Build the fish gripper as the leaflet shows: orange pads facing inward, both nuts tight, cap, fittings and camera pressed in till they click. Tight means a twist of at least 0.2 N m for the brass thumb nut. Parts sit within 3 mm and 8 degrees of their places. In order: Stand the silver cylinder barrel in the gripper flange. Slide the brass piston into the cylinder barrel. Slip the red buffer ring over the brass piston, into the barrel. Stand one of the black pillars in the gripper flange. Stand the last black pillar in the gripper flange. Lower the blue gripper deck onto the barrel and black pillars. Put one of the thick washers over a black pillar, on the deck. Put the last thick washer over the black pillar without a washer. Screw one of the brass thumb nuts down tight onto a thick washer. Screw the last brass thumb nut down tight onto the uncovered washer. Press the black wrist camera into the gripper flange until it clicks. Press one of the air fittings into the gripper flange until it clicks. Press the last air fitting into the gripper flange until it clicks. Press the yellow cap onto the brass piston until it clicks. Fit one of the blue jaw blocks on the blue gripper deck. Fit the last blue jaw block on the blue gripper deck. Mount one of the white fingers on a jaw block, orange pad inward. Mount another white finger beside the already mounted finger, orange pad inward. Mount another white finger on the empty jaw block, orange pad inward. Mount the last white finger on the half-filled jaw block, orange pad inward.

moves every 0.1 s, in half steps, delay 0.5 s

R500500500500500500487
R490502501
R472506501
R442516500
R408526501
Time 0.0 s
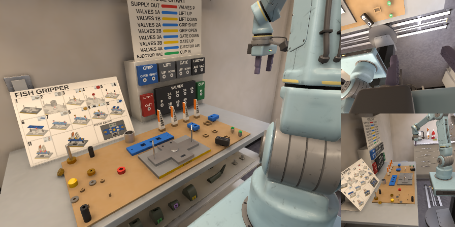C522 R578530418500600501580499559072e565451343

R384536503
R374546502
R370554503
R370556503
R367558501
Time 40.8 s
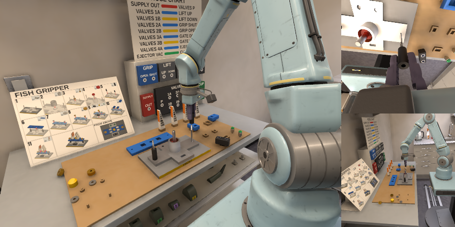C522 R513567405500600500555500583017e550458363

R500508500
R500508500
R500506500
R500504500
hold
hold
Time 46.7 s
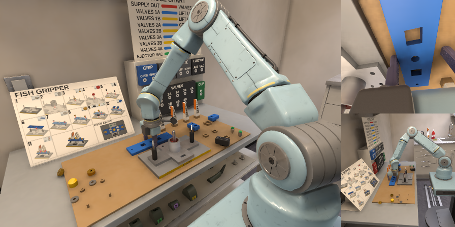C522 R476598409500600500441500580072e527486394

hold
hold
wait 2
R500490500
R500472500500500500490
R507442493
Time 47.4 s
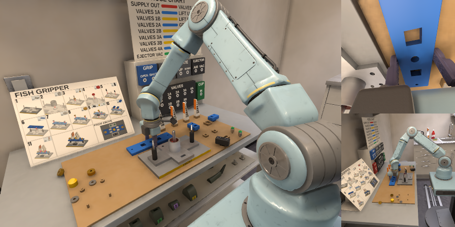C522 R476598409500600500441500580056e527486394

R519412484e547444463
R537398468
R558406452
R570430439
R578462434
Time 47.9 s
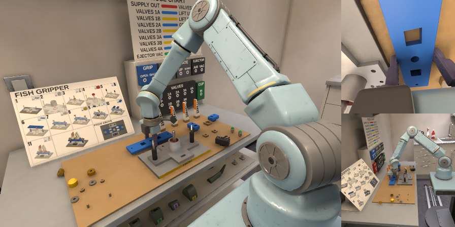C522 R476594409500600500441500580056e530482391

R571486441
R554496453498500500500
R535502468
R519504484
hold
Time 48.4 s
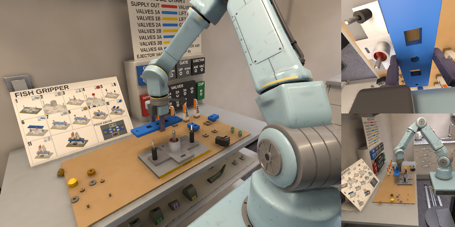C522 R490572397500600501441499580056e546464373

hold
R500500500
hold
hold
R500502500
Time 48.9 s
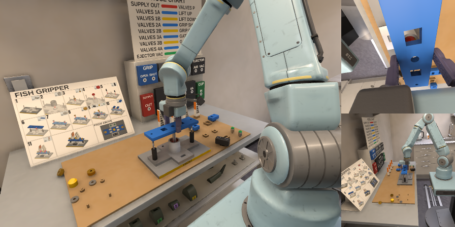C522 R500572388500600500440500580056e550460367

R500506502
R502508502
R502508500
R500510498
R498510500
R500510500
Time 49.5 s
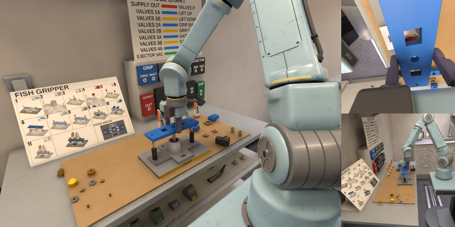C522 R501572388500600500440500580056e549460367

R500510500
R500510500
R500508500
R500508500
R500510500
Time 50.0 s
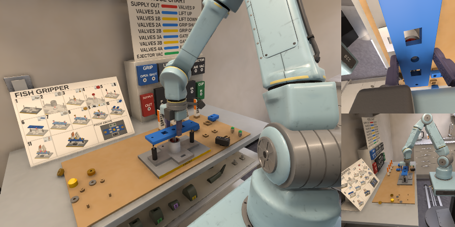C522 R501575388500600500440500580056e548461369

R500510500
R500510500
R500510500
R500510500
R500508500
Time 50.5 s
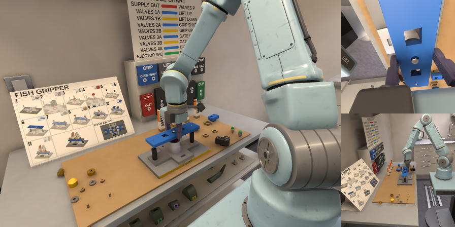C522 R501578388500600500440500580056e547462371

R500508500
R500508500
R500510500
R500508500
hold
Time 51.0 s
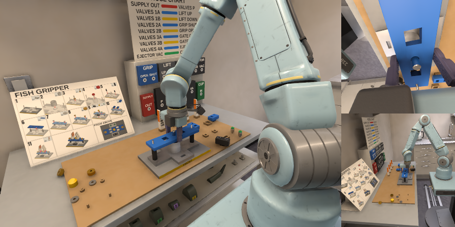C522 R501581388500600500441500580056e545464373

hold
R500502500500500500510
R500502500500500500508
hold
hold
